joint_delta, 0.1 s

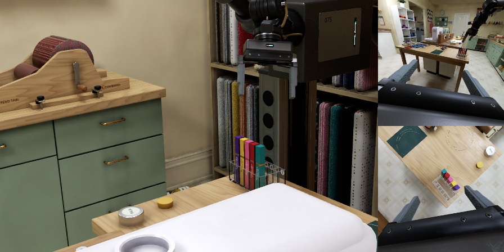R joints -15 124 10 95 -66 8 -40, 483 -658 221, 32 -32 -89, -52 -84 11, 110. L joints 41 8 -7 123 -78 -20 -114, 515 -5 227, 37 -93 -7, -92 -36 -16, 110. Torso joints 605. Camera 1431 -1518 534, -79 53 -29, 57 82 -5

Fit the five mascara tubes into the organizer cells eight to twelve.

R501499499500501501498500 L500500500499500501499500
